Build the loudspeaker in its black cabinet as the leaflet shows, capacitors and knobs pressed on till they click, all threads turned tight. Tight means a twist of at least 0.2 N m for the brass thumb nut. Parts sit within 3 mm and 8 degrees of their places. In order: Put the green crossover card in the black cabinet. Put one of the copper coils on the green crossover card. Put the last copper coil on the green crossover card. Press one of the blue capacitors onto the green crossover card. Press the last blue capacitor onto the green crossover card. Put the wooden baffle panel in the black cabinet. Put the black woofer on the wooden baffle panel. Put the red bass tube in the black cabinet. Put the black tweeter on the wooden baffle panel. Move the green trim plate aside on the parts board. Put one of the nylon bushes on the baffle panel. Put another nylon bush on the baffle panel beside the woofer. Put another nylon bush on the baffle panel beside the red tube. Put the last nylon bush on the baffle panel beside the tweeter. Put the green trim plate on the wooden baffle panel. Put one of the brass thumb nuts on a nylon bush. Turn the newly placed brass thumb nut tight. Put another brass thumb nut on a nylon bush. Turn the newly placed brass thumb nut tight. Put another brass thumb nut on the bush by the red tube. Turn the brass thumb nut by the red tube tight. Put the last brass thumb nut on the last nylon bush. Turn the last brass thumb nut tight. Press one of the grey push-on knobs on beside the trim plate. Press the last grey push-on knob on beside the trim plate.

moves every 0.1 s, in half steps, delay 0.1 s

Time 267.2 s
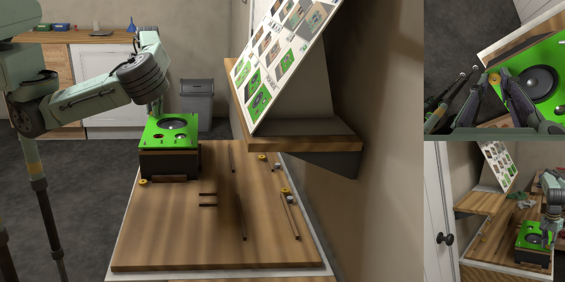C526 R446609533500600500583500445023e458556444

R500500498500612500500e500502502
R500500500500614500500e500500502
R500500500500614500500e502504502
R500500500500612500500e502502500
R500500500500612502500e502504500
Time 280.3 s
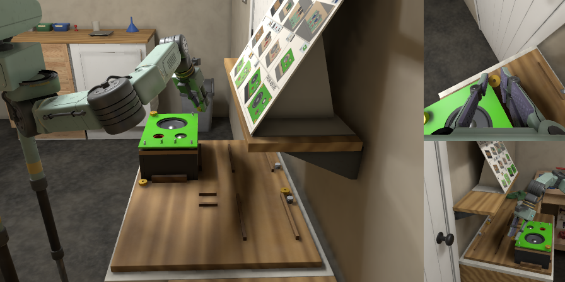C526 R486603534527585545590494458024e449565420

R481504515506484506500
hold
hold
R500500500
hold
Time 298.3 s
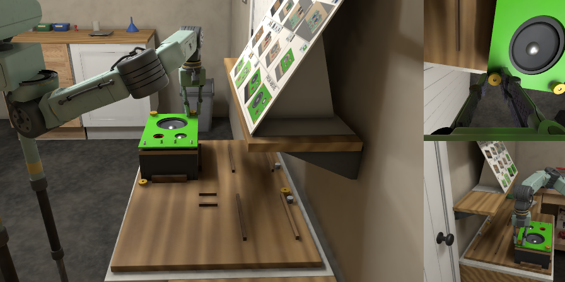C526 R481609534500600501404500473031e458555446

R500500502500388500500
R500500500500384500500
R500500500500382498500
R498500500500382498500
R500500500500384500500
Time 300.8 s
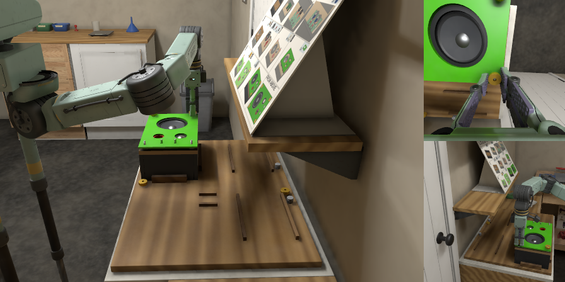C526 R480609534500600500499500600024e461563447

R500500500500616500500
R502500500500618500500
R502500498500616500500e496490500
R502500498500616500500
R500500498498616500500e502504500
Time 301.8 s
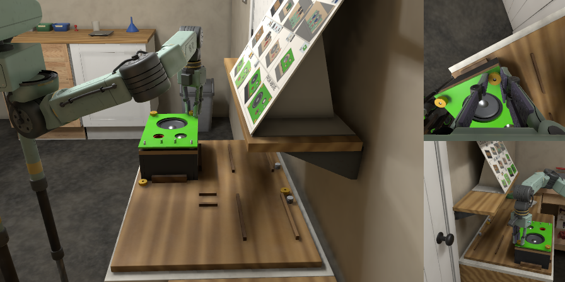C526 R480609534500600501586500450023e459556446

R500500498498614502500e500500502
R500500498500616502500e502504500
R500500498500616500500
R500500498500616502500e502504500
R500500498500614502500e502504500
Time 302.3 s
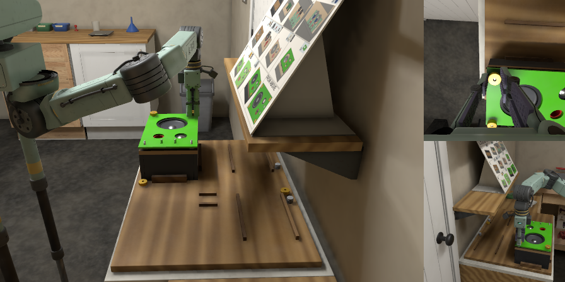C526 R480609534500600501498501400023e459556447

R500500498500616502500e500500500
R500500498498618500500e500500500
R500500498498618500500
R498500498500610502500
R498500498500568502500
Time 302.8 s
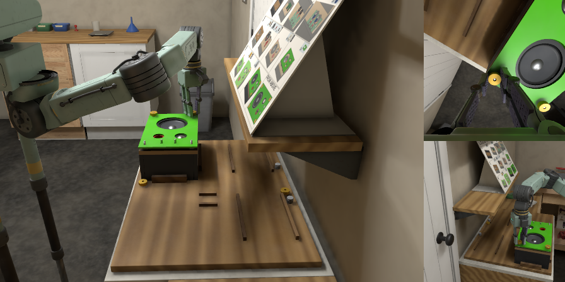C526 R481609534500600500412500453023e458555446

R500500500498526500500
R500500500498504500500
hold
R500500500500500500510
R500500500500496500508
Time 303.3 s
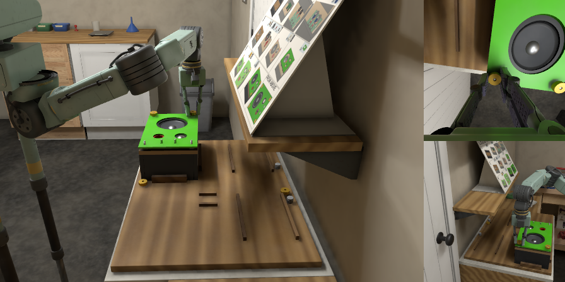C526 R481609534500600500402500482023e457552447

R500500500500484500500
R500500500500446500500
R500500500500408500500e516538499
R498500500500388500500
R500500502500384500500
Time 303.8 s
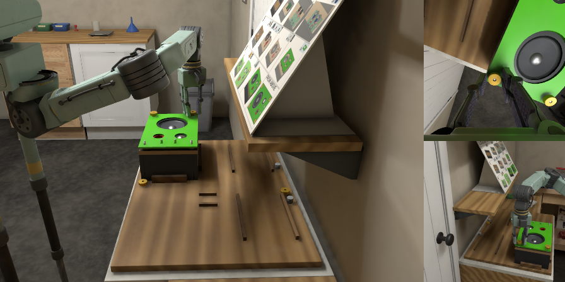C526 R480609534500600500415500448032e459556446

R500500500500384500500
R500502500500384500500
R500502500500384500500
R498500500500384500500
R498500500500386500500e500502500
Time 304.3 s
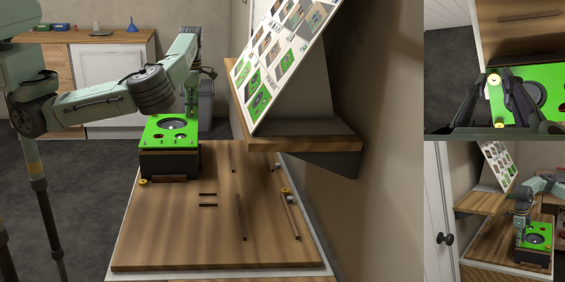C526 R480610534500600500504500400032e462565447

R500500500500384500500
R500500500500386498500e500500500
R500500500502386500500e498494496
R500500500500386500500
R500500500500384500500e500500500
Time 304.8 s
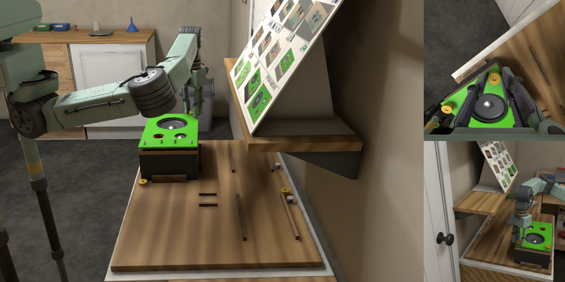C526 R480609534500600500588500453032e462565447

R500500500500382500500e500500500
R500498498500384500500
R500500500500384500500e500500500
R500502500500386500500e498494498
R500500500500386500500
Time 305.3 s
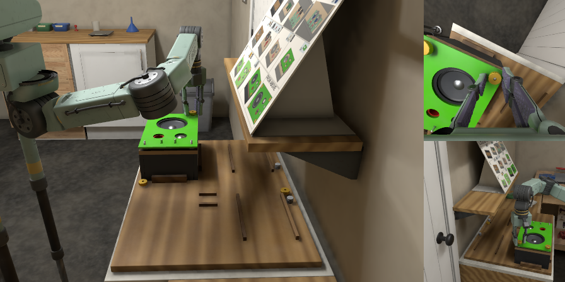C526 R480610534500600500577500563032e462566447

R500500500502384500500e498496498
R502500500500382500500
R500498500500392498469
R500500502500436500500
R500502500500488500500
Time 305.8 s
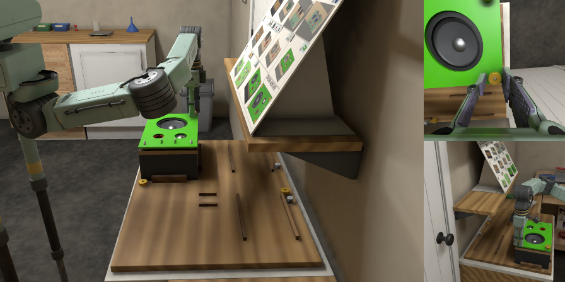C526 R480609534500600500496500600031e463567447

R500500500500550500500
R500500500500592500500
R500500498500612500500e488464494
R500500498500616500500
R500500500500618500500
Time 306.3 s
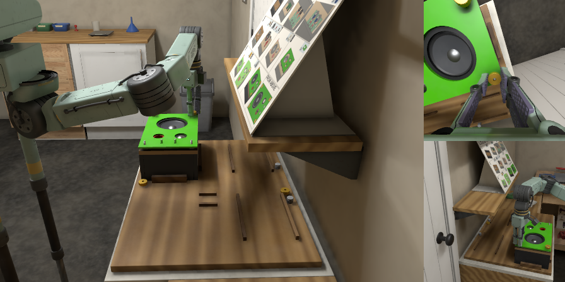C526 R480609534500600500540500591024e462564447

R500500500500618500500
R500500500500616500500e492478500
R500500500500616502500e498494500
R500500498500618502500e498494500
R500500498500616502500e502504500
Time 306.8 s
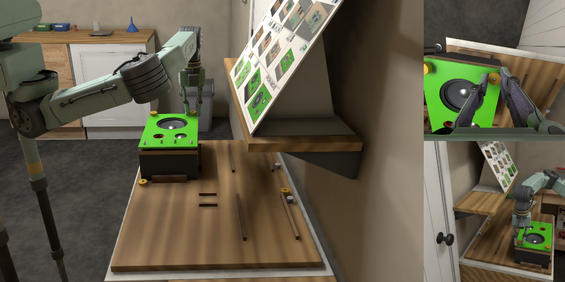C526 R480609534500600501600500509024e459557446

R500500498498616500500
R500500500498614502500e502504502
R500500498498616502500e502504502
R500500498500614500500e502506500
R500500498500616500500e500502500
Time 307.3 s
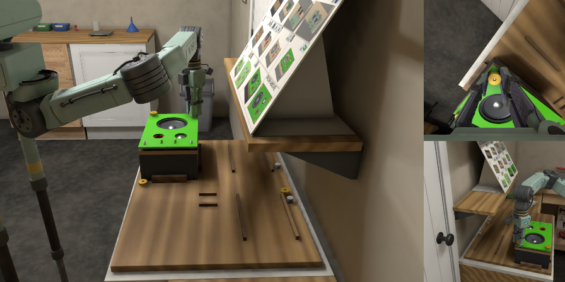C526 R480609534500600500557500418023e459557447

R500500498500616502500e498496500
R500500498500618502500e500502500
R500500498500616500500
R500500498500616500500e502506500
R500500498500616502500
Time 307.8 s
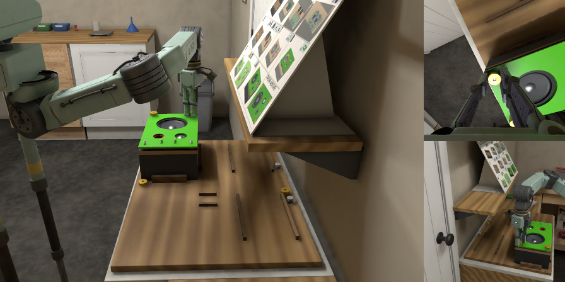C526 R480610534500600501456501410023e459556446

R500500498500616502500e494484500
R500500498498610502500
R500500498498570500500
R500500498498526500500
hold
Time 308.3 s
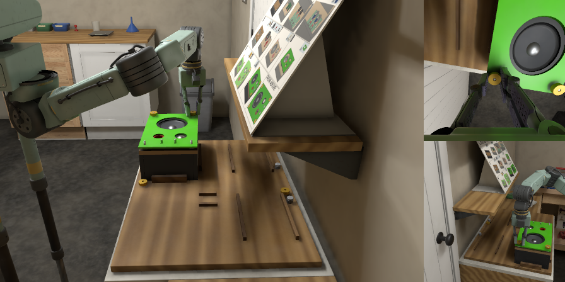C526 R480610534500600501402500481023e457552447

R500500500500500500500
hold
R500500500500498500510
R500500500500494500508
R500500500500484500500
R500500500500444500500
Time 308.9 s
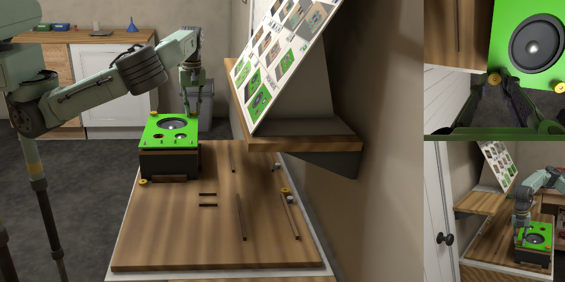C526 R480610534500600500402500482023e457552447

R500500500500404500500
R500500500500382500500
R500500500500380500500e516542501
R498500500500378500500
R500500500500378500500
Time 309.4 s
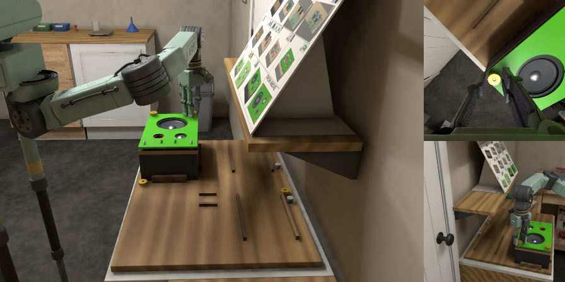C526 R480609534500600500445500417032e460560447

R500500500500380498500
R500502500500378498500
R498502500500378500500e502504500
R500500500500378500500
R500498500500380500500e498494498
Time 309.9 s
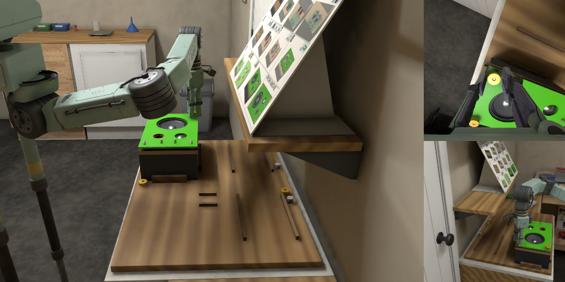C526 R480610534500600500551500414032e462566447

R500500500500378500500e498496500
R500500500500378500500
R500500500500380500500e500500498
R500500500500380500500e498494496
R500500500500378500500e500500498
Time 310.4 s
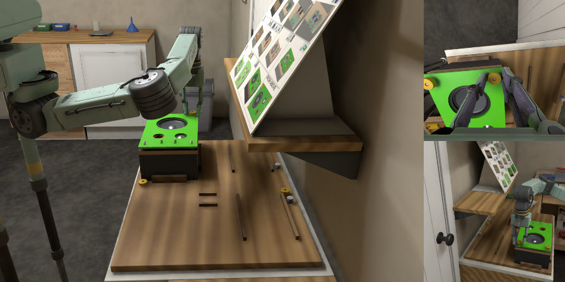C526 R480610534500600500600500505032e463566447

R500500500500378500500e498496498
R500500500500378500500
R500500500500378500500e500502498
R500500500500380500500e498496496
R502500500500378500500
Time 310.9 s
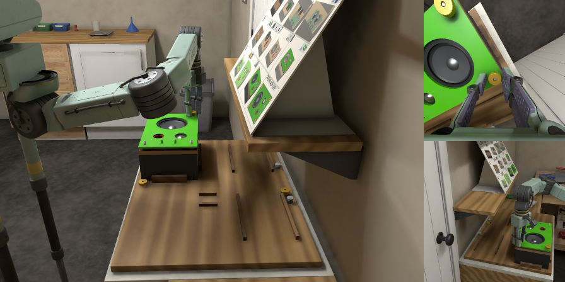C526 R480610534500600500540500592032e462566447

R500500500500388500469e498494498
R500502500500430500500e494482496
R500500498500488500500
R500500500500548500500
R500500500500592500500
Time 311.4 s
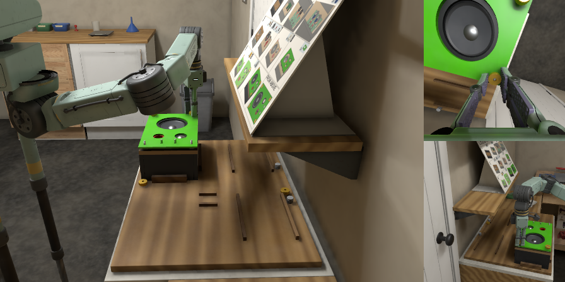C526 R480610534500600500470500595024e462564447

R500500500500612500500
R500500500500614500500
R500500500500612500500
R500500500500616500500e496490500
R500500500500612500500
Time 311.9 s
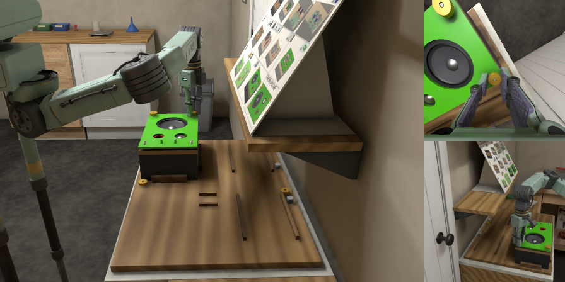C526 R480610534500600501559500580023e459556446

R500500500500614500500e502504502
R500500498500612502500e502502502
R500500498500614502500e502504502
R500500498498616502500e500500502
R500500498498614502500e498496500
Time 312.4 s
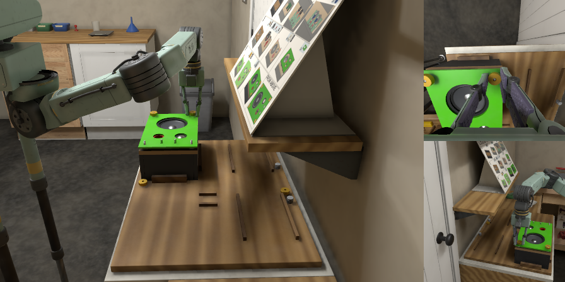C526 R480610534500600501598500480023e459557446

R500500498498614502500e502502502
R500500498500614502500
R500500498500604500500e502506500
R500498498498594500500e502506500
R498498498498588502500
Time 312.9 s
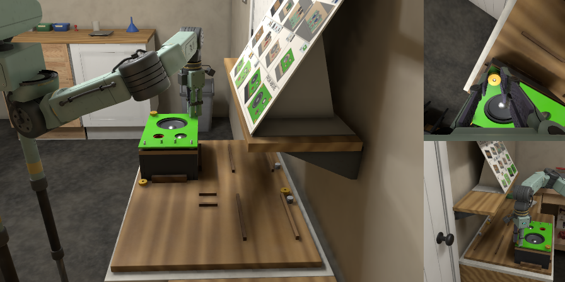C526 R481610534500600501546501411024e459556446

R500498500500590502500e504508502
R502498498500588500500
R500498498500586500500e496492500
R498498498498586500500e500500500
R498498500498580500500e504508502
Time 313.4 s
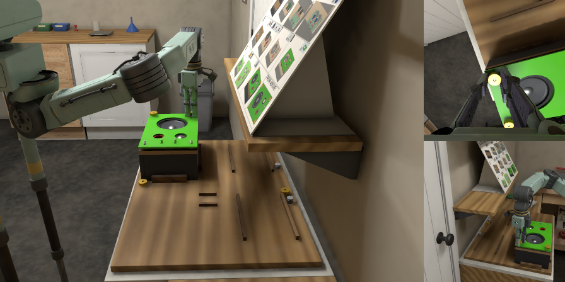C526 R481610534500600501469501405024e459556446

R498498500500552502500
R500498498
hold
hold
R500498498500534500500
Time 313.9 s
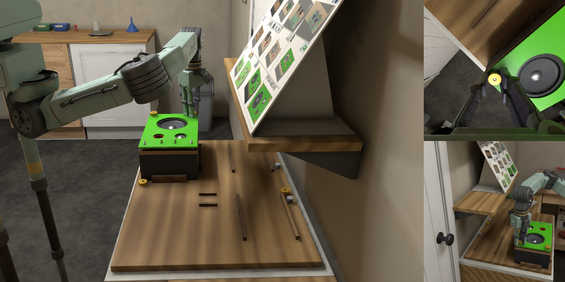C526 R480610534499600500436500424023e459557447

R500498498500566500500e494486498
R498496498500576500500e502506498
R498498500500568500500
R498498500500542500500
R500498500500516500500
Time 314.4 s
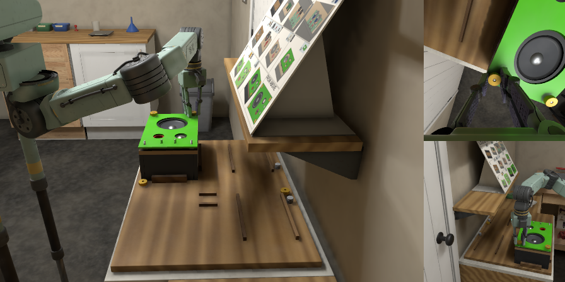C526 R481610534500600500406500466024e459556446

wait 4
R498496502
hold
hold
R500496502500502500510
hold
hold
hold
